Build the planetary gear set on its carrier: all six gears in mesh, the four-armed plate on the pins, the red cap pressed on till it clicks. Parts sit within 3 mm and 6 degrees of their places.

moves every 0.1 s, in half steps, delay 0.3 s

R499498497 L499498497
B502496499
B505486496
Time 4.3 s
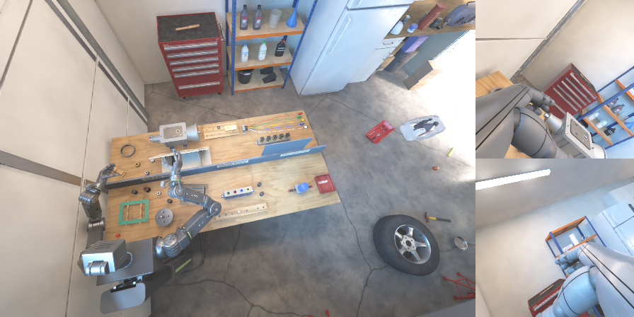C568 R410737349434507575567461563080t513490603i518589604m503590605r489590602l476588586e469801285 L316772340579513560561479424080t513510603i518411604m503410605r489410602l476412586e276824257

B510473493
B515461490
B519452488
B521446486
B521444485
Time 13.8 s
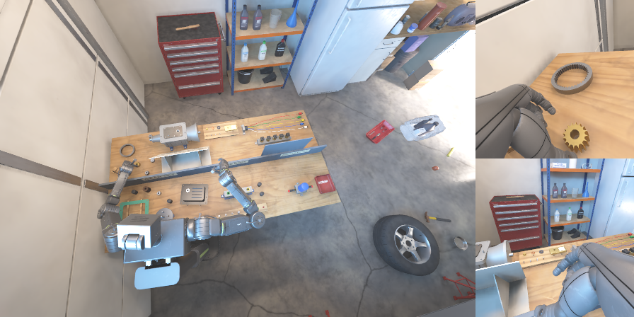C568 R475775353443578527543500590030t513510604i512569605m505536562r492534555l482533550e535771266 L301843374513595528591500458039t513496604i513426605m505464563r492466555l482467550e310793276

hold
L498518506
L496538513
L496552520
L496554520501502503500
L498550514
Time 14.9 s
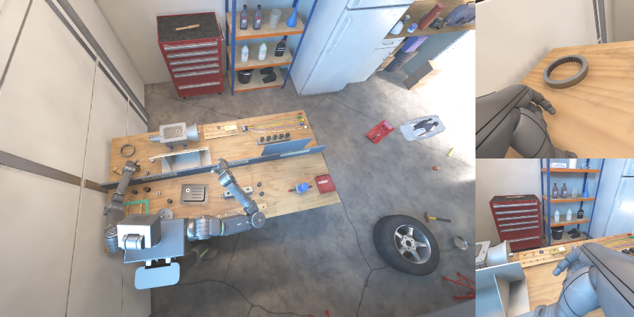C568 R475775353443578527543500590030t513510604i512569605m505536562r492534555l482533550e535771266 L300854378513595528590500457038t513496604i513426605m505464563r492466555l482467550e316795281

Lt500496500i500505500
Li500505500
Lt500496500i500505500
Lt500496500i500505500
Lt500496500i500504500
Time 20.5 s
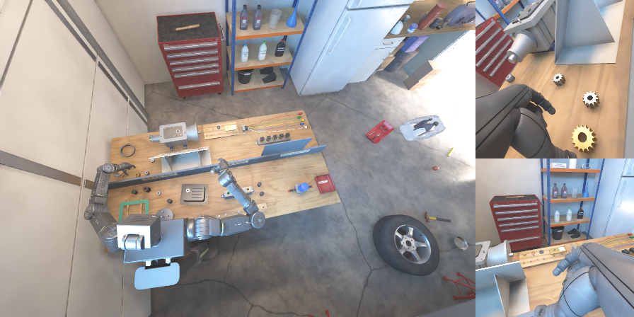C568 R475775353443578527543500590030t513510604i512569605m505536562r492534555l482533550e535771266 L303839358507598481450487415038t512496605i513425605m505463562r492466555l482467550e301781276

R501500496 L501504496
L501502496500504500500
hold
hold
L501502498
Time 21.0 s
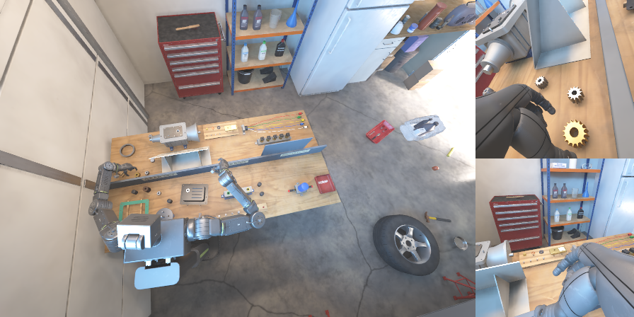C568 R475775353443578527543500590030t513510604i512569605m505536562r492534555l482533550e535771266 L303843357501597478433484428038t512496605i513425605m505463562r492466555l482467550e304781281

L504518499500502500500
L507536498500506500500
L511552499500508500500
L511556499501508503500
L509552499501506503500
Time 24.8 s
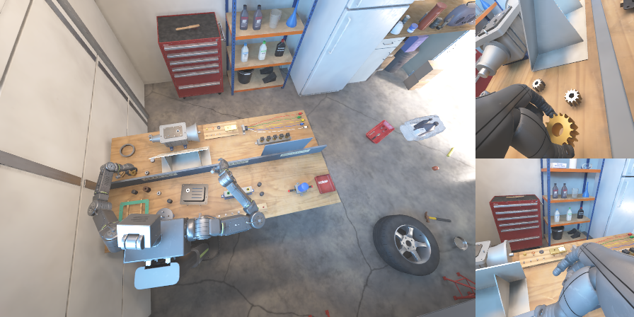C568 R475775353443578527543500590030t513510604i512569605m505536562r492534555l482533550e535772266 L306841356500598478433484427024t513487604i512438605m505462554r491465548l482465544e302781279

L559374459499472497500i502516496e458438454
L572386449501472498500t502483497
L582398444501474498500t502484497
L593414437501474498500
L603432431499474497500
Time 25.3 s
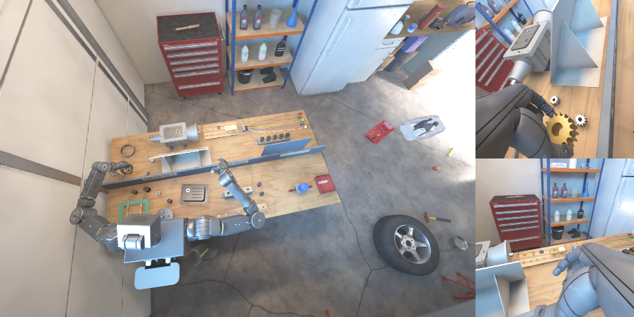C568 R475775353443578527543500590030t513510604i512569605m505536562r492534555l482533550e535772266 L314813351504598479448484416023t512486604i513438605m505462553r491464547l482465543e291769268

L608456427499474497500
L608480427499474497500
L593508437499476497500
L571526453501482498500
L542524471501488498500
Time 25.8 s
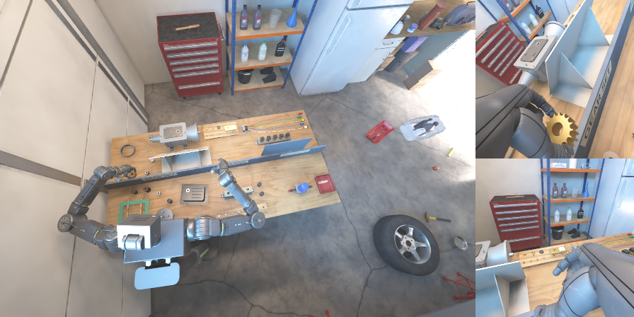C568 R475775353443578527543500590030t513510604i512569605m505536562r492534555l482533550e535772266 L333797338508598480465484408023t513486604i513438605m505462553r491464547l482465543e287762260

L519514485
L506504494
hold
hold
hold
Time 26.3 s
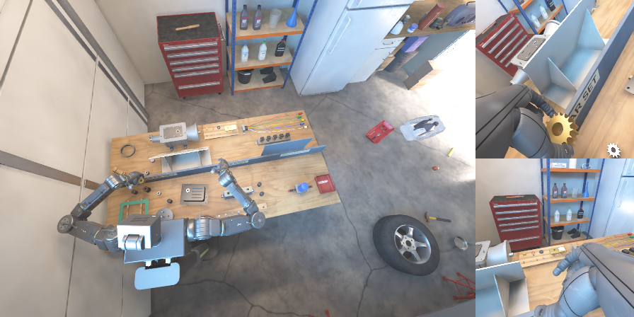C568 R475775353443578527543500590030t513510604i512569605m505536562r492534555l482533550e535771266 L346800329511598482477485404023t513486604i513438605m505462553r491464547l482465543e286763258

B497500498
B489501493
B478502485
B466503477
B456504471
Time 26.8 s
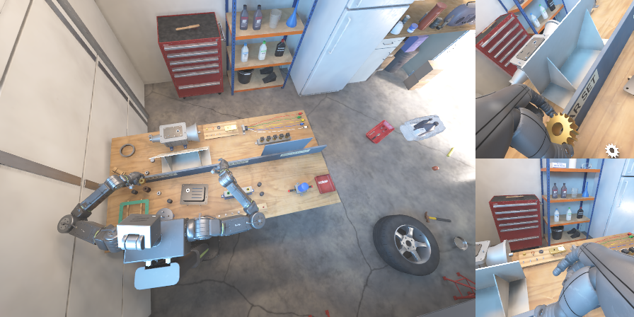C568 R476775352443578527543500590030t513510604i512569605m505536562r492534555l482533550e536772266 L347800329511598481476484404023t513486604i513438605m505462553r491464547l482465543e287763258

B447506465
L499496496500500500500 B441507461
B437507458
B436507457
B437507457
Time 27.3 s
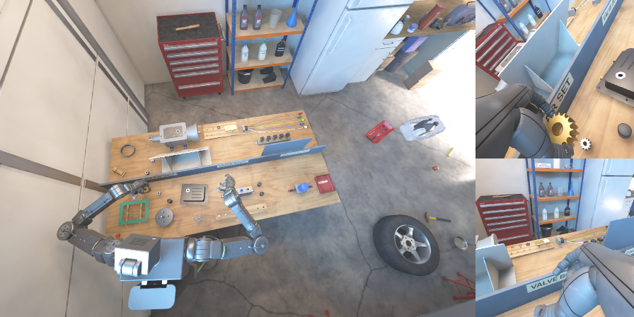C568 R488775322446578533552500585030t513510604i512569605m505536562r492534555l482533550e538772234 L358800312509598480466484407023t513486604i513438605m505462553r491464547l482465543e289763249

B440507459
B444506462
B451505467
B460504473
Lt503484497 B471503480
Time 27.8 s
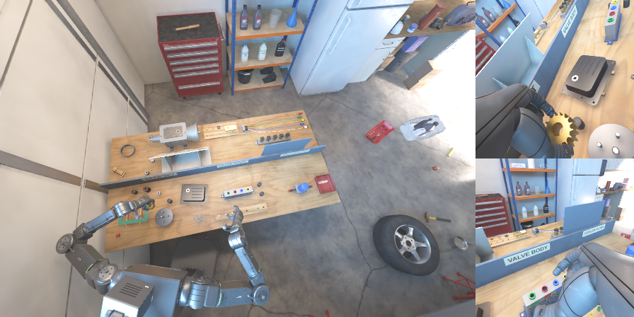C568 R501775274452578541565500576030t513510604i512569605m505536562r492534555l482533550e536772180 L370800286506598479452484414023t513486604i513438605m505462553r491464547l482465543e293763235

B482502488
hold
hold
hold
hold
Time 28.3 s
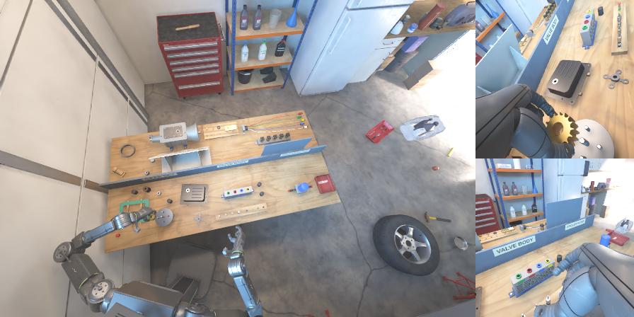C568 R503775250456578545571500570030t513510604i512569605m505536562r492534555l482533550e531771149 L374799271504598479445485418023t514486604i513438605m505462553r491464547l482465543e294763227

hold
hold
hold
Lt500484497
hold
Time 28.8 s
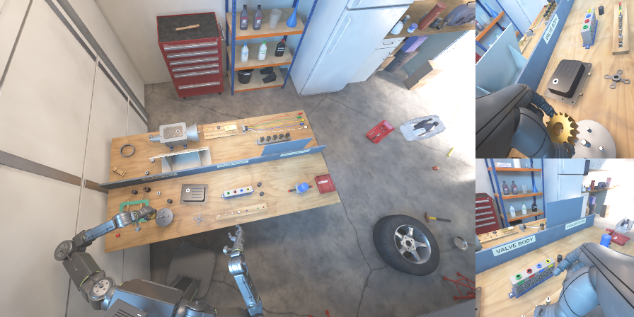C568 R504775251456578545571500570030t513510604i512569605m505536562r492534555l482533550e531772149 L375800273504598478445484418023t514486604i513438605m505462553r491464547l482465543e294763227

hold
hold
hold
L501520498
L502546501
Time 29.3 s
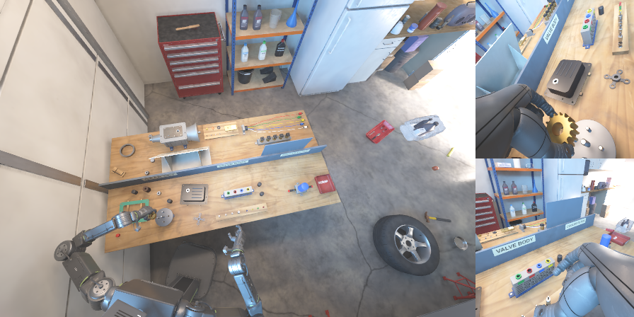C568 R504775251456578545571500570030t513510604i512569605m505536562r492534555l482533550e531771149 L375800273504598478445484418023t513486604i513438605m505462553r491464547l482465543e294763227

L503576503
L501594503
L501602503
L500602500
L500590500
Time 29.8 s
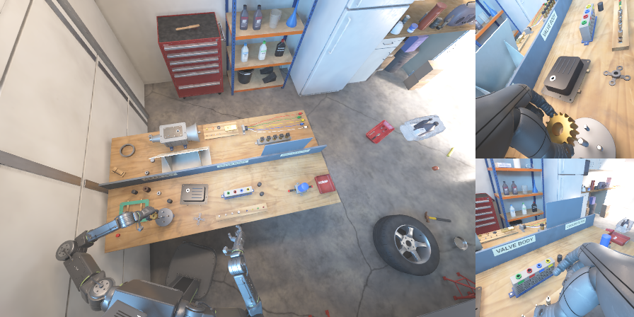C568 R504775251456578545571500570030t513510604i512569605m505536562r492534555l482533550e531772149 L375808273504598478445484418023t513486604i513438605m505462553r491464547l482465543e294765226

L499574497
L499546497
hold
hold
hold
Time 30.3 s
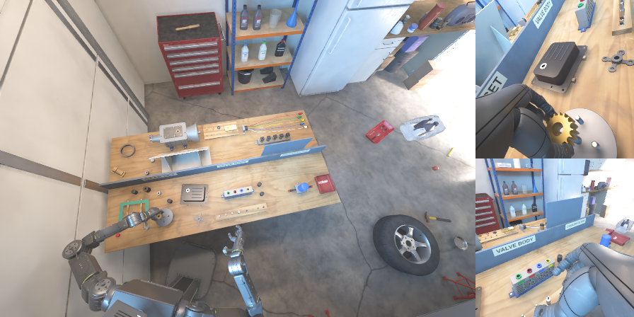C568 R504775251456578545571500570030t513510604i512569605m505536562r492534555l482533550e531772149 L375828274504597478445484418023t513486604i513438605m505462553r491464547l482465543e296772225

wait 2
L500502500
L499508502
L497512501
L498512499
L499512497
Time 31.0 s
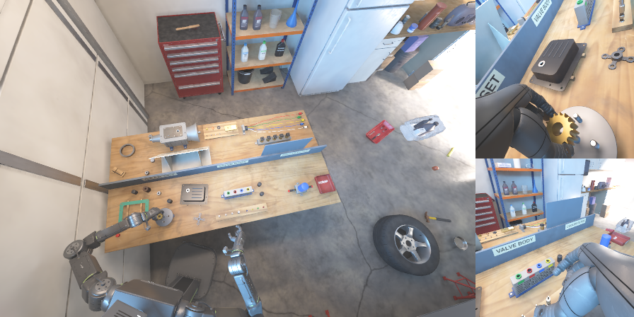C568 R504775251456578545571500570030t513510604i512569605m505536562r492534555l482533550e531772149 L375830274504598478445484418023t513486604i513438605m505462553r491464547l482465543e297774224

L501512498
L501512498
L501512498
L499512497
L499512497
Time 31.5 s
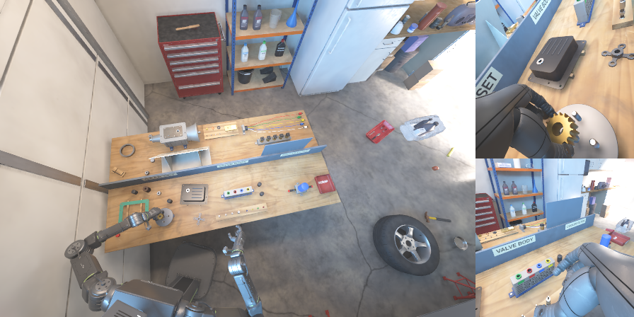C568 R504775251456578545571500570030t513510604i512569605m505536562r492534555l482533550e531772149 L375833274504598478445484418023t513486604i513438605m505462553r491464547l482465543e297775224

L499512497
L499514497
L499514497
L499512497
L498512499
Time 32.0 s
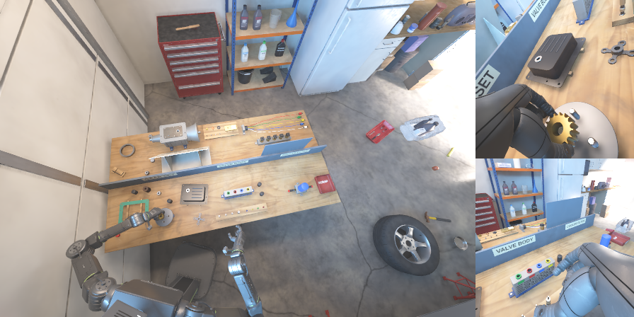C568 R504775251456578545571500570030t513510604i512569605m505536562r492534555l482533550e531772149 L375836274504598478445484418023t513486604i513438605m505462553r491464547l482465543e298776224

L498512499
L499512497
L501512498
L501514498
L499514497
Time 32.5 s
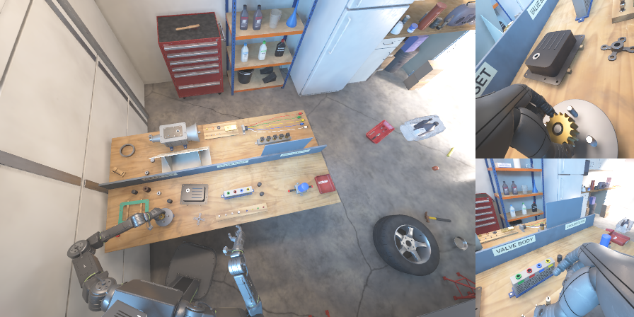C568 R504775251456578545571500570030t513510604i512569605m505536562r492534555l482533550e531772149 L375839274504598478445484418023t513486604i513438605m505462553r491464547l482465543e298777224

L499514497
L499514497
L498512499
L498512499
L499512497
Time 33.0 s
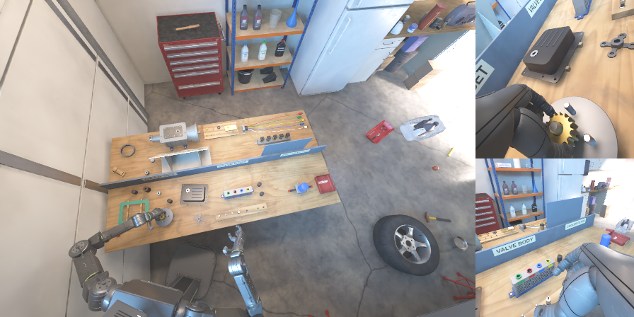C568 R504775251456578545571500570030t513510604i512569605m505536562r492534555l482533550e531772149 L375842274504598478445484418023t513486604i513438605m505462553r491464547l482465543e299779224

L499514497
L499514497
L498512499
L499508497
hold
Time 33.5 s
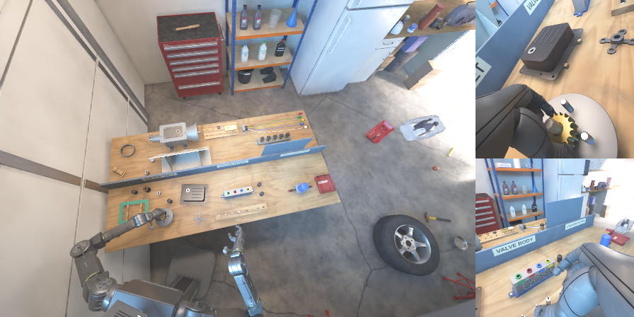C568 R504775251456578545571500570030t513510604i512569605m505536562r492534555l482533550e531772149 L375845274504598478445484418023t513486604i513438605m505462553r491464547l482465543e299780224

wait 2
Lt500492499i500508499
L499500497t500499500i500500501
Lt500501500i500499500
Lt500501500i500499500
Lt500502500i500498500
Lt500502500i500498500
Lt500503500i500498500
Lt500501500
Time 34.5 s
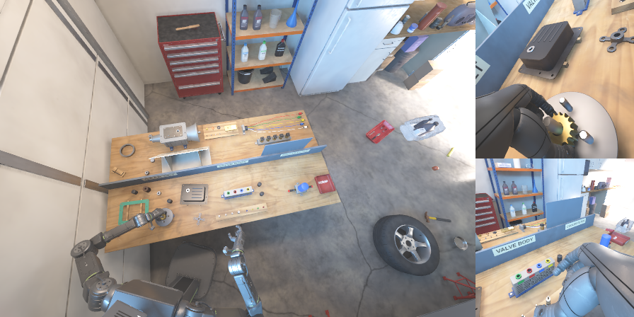C568 R504775251456578545571500570030t513510604i512569605m505536562r492534555l482533550e531772149 L375846274504598479445484418027t513489604i513436605m505462553r491464547l482465543e300781223

L501486498
L500460500
L494438506501496498500i500499500m500501502r500500501l500500501
L482428517501490496500i500498500m500500505r500503503l500501504
L462432536502482492500m500500505r500501504
L440440559504472489500m500500505r500501503
L424448577504466487500m500500505r500500502l501502503
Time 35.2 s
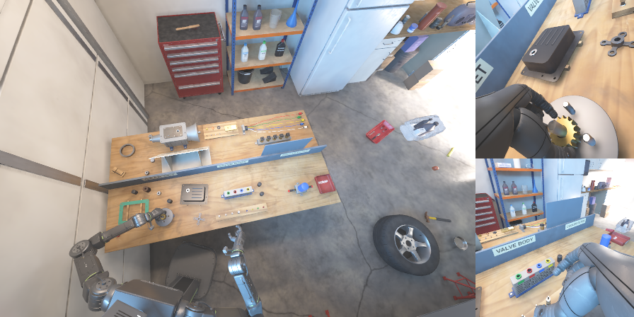C568 R504775251456578545571500570030t513510604i512569605m505536562r492534555l482533550e531772149 L375841274505598479446484417030t513491604i513434605m505463553r491464547l482465543e299779224

L415454587505462485500m500501504r500499503l501501503
L412458590507460485500r500500503l501500503
L409462591507460485500m500500501l500500501
L409464591507460485500l500500501e493478502
L409466591507460485500r500500501
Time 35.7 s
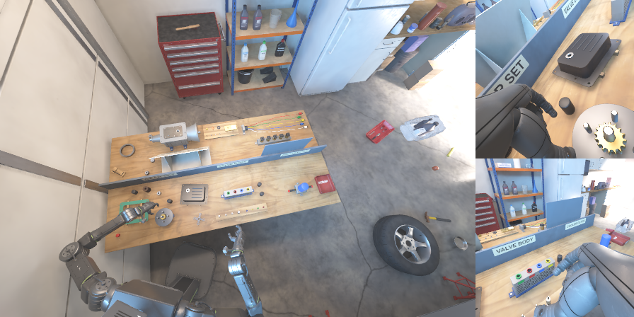C568 R504775251456578545571500570030t513510604i512569605m505536562r492534555l482533550e531772149 L364829287516597482462490408030t513491604i513432605m505463561r492466552l482468548e294771222

L409466591507458485500
L409470591507458485500
L410472589507458485500r500501501
L410472587507460485500
L418476582506464487500
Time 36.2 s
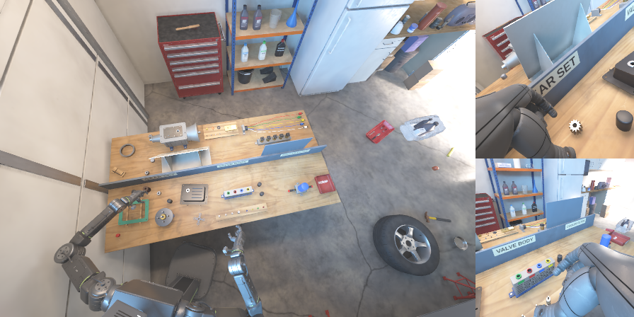C568 R504775251456578545571500570030t513510604i512569605m505536562r492534555l482533550e531772149 L346822307530595493489496401030t513491604i513432605m505463562r492466554l482468550e292767222

L431480569505468489500
L451486550504476493500
L473492527
hold
hold
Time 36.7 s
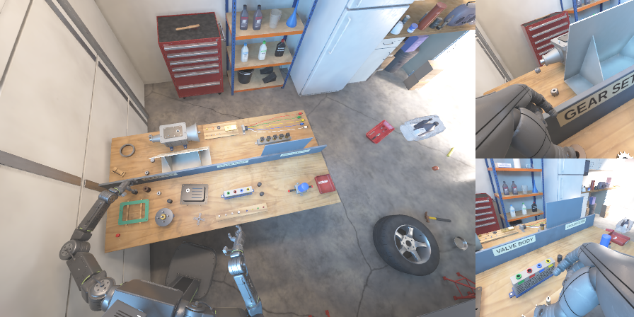C568 R504775251456578545571500570030t513510604i512569605m505536562r492534555l482533550e531772149 L328816325540591506515499401030t513491604i513432605m505463562r492466555l482468550e296769227

hold
hold
B502500500
B509501501
B520501502
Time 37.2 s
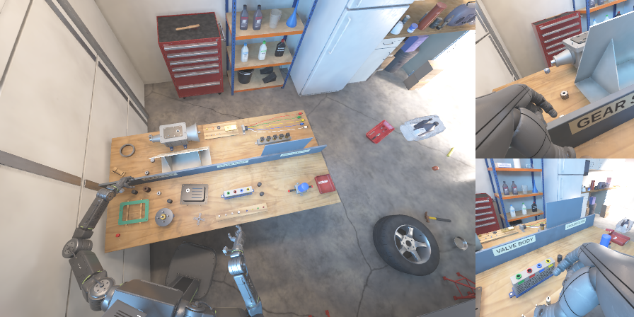C568 R504775251456578545571500570030t513510604i512569605m505536562r492534555l482533550e531772149 L325815329541591509522500402030t513491604i513432605m505463562r492466555l482468550e297770228

B530502504
B539502505
B545503505
B550503505
B553503506
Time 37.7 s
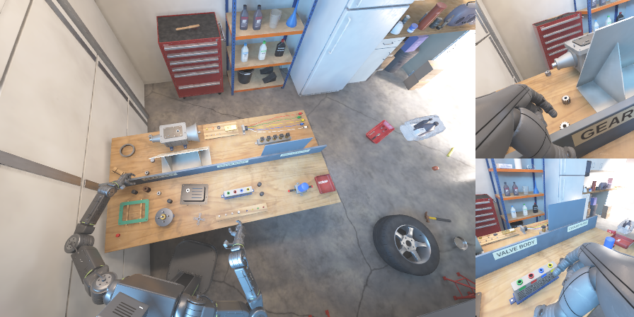C568 R504775261455578545570500571030t513510604i512569605m505536562r492534555l482533550e532771157 L325815337541591510522500403030t513491604i513432605m505463562r492466555l482468550e299770236

B554503506
B553504506
B549504506
B544503505
B537502504
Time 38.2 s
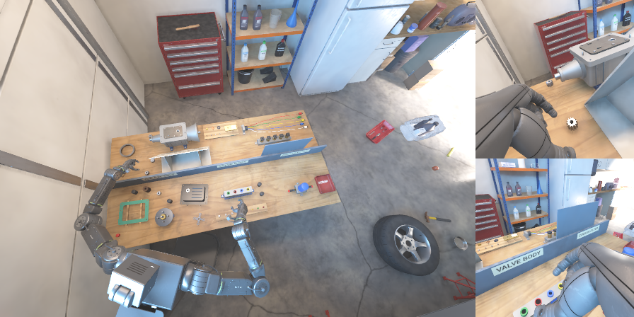C568 R507775292454578543569500572030t513510604i512569605m505536562r492534555l482533550e537771187 L326816365541591510524500403030t513491604i513432605m505463562r492466555l482468550e301770260

B529501503
B519501502
B508501501
hold
hold
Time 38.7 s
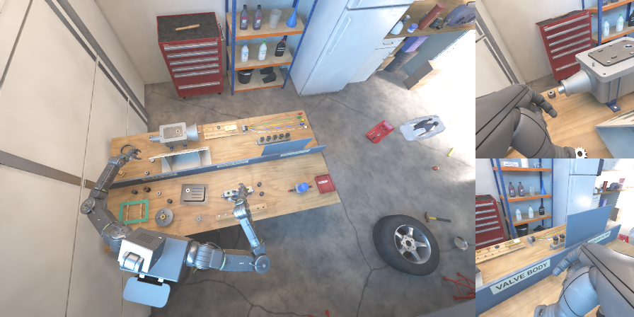C568 R508775314454578542568500574030t513510604i512569605m505536562r492534555l482533550e540772211 L326816384541591511526500403030t513491604i513432605m505463562r492466555l482468550e303769280

hold
hold
hold
hold
hold
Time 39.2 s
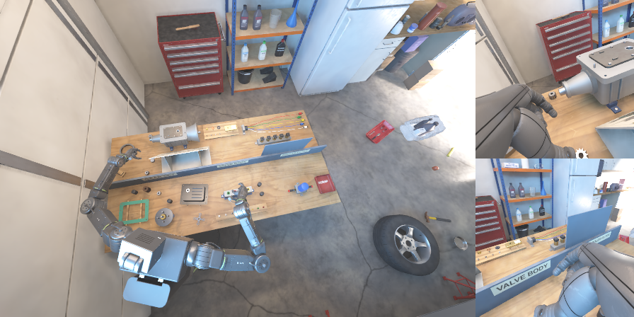C568 R508775314454578543568500574030t513510604i512569605m505536562r492534555l482533550e540772214 L326815384541591511526500403030t513491604i513432605m505463562r492466555l482468550e303769282

hold
L499520496
L499546497
L501576498
L499592497
